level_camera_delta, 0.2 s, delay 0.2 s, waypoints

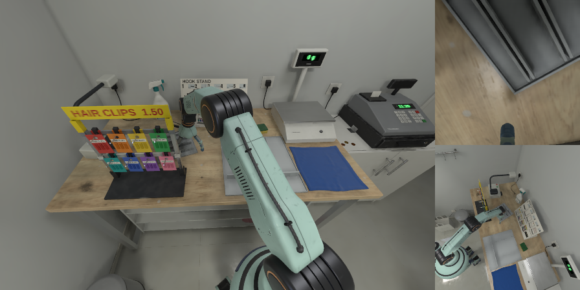R -165 617 614, -16 99 2, 67 9 74, 142, tips 0 -80 147, 72 42 145, -75 43 143. Base. Camera 677, 0 71 71, 100 0 0

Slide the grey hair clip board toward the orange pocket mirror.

R580455470500500500500t500496500i499499501m504498503 B500500500
